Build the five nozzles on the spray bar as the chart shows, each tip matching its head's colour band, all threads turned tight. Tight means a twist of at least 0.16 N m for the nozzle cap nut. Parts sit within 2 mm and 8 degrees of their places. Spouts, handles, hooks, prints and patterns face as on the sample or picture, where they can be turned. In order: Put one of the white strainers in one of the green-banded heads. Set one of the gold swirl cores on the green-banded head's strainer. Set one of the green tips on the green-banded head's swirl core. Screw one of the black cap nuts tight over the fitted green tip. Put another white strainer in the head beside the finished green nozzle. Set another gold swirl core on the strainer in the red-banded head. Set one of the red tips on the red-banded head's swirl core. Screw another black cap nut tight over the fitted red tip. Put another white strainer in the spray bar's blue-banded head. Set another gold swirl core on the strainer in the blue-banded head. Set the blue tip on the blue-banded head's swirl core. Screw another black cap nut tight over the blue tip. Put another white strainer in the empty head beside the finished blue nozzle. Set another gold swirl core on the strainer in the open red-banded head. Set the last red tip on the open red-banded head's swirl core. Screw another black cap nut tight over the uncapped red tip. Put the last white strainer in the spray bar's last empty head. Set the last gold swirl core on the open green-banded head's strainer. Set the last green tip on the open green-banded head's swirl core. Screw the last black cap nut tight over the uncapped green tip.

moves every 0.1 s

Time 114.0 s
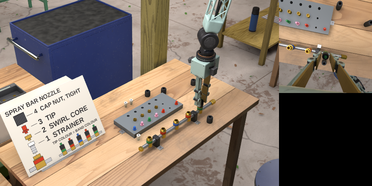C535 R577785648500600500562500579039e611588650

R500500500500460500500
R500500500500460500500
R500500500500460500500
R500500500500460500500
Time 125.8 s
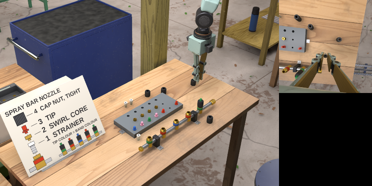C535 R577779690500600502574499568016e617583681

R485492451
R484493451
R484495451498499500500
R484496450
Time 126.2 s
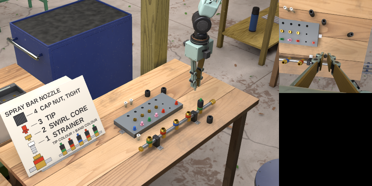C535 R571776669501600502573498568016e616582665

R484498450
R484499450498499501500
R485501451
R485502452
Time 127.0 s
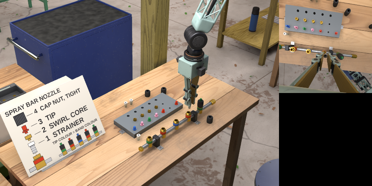C535 R561777633501600501572499570016e613587640

R498506496
R499503499499500500500
hold
R500500500
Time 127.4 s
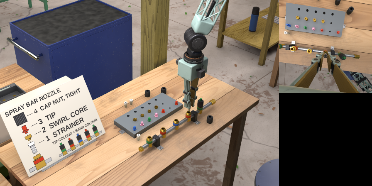C535 R560779632500600500572500570016e612588640

hold
R500502500
R500505500
R500506500
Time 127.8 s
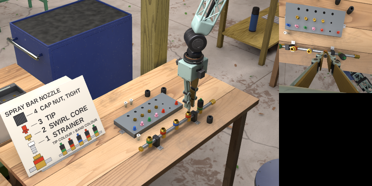C535 R560780632500600500572500570016e611589640

R500506500
R500507500
R500509500
R500510500
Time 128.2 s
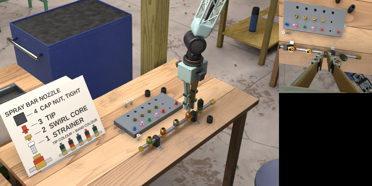C535 R560783632500600500572500570016e609591640

R500510500
R500509500
R500507500
R500504500
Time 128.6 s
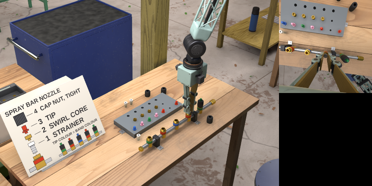C535 R560787632500600500572500570016e607594639

hold
hold
R500501500500500500513
hold
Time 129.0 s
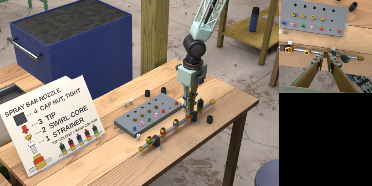C535 R560787632500600500572500570019e607594639

hold
hold
hold
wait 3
R499491501
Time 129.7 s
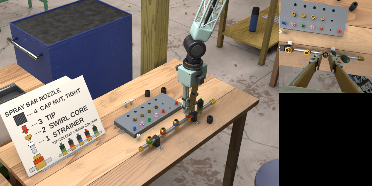C535 R560787632500600500572500570030e607594639

R496483503
R486482511
R473489519
R463497525
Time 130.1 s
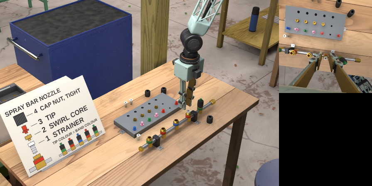C535 R554781637500600500572500570030e608592643

R461502527
R460508527
R460511527
R461514527
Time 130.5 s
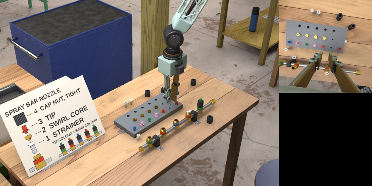C535 R537783648502600499572499570030e601600651

R462517526
R469520522
R477520516
R487517509
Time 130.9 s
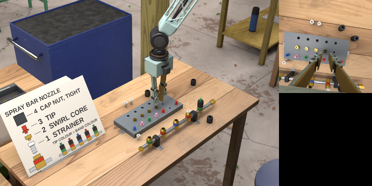C535 R524791657502600499572499570030e593612657

R494513504
R498507501
hold
hold
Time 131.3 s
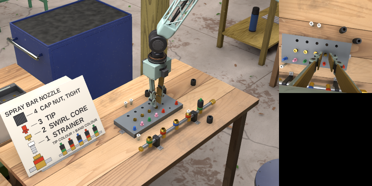C535 R522794658501600500572500570030e591614658

hold
R500505500
R500510500
R500511500
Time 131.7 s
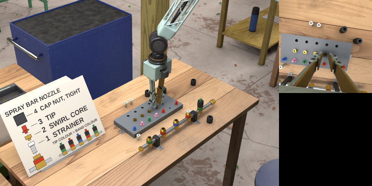C535 R522796658500600500572500570030e590616658

R500508500
R500505500
R500504500
R500502500
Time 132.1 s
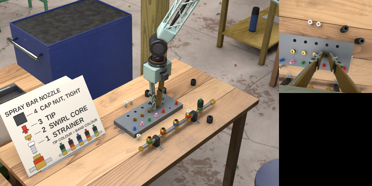C535 R522799658500600500572500570030e589617658

hold
R500500500500500500484
hold
hold
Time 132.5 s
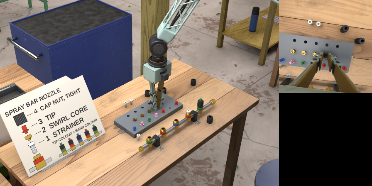C535 R522799658500600500572500570017e589617658

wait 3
R500500500500500500495
hold
hold
R500494500
R501486499
R506476496
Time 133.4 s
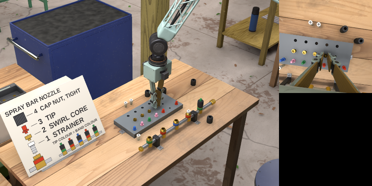C535 R522797658500600500572500570017e590615658

R511470492
R520469486
R526472482
R531478479
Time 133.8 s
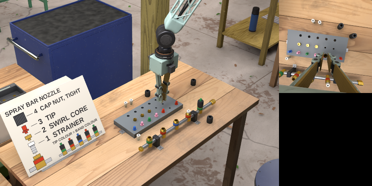C535 R530784652498600500572501570017e599603654

R533482477
R534486477
R535489476
R536493475
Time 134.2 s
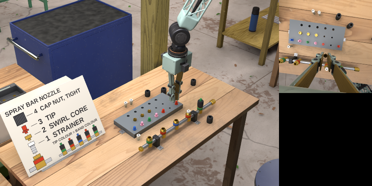C535 R545777643498600500572501570017e607592647

R536497476
R531502479
R526507482
R517510488
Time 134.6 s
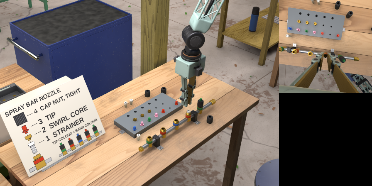C535 R558778634499600501572500570017e612588641

R509510495
R503507499
hold
hold
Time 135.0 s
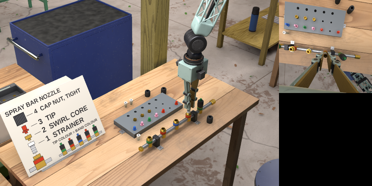C535 R561781632500600500572500570017e611590640

hold
R500503499
R500505499
R499507500
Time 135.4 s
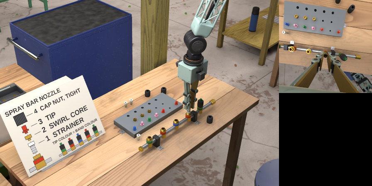C535 R560782632500600500572500570017e610590640

R500506500
R500505500
R500505500
hold
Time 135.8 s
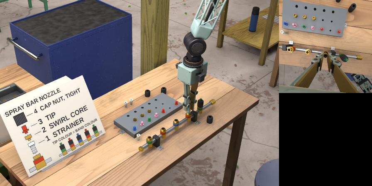C535 R560784632500600500572500570017e608592639

hold
hold
R500500500500500500513
hold
hold
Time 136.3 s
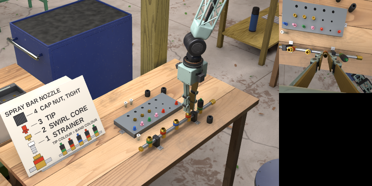C535 R560784632500600500572500570029e608592639

hold
hold
hold
R500492501
R499484504
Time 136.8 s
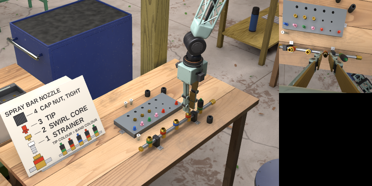C535 R560782633500600500572500570030e609592640

R495482517
R490488531500500500496
R486499543
R484507547
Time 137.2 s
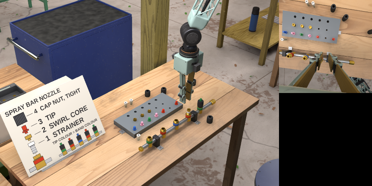C535 R556779646500600499572500570026e610589648

R483516547
R485521545
R489521535
R492521525
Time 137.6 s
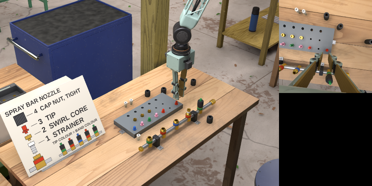C535 R550787663501600499572500570026e603597662

R495517514
R498514506
R500507501
R500502500
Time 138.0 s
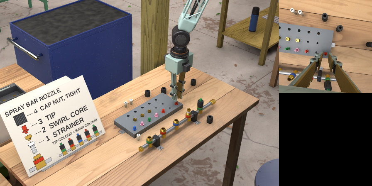C535 R549792666500600500572500570026e600601664

hold
hold
R500507500
R500513500
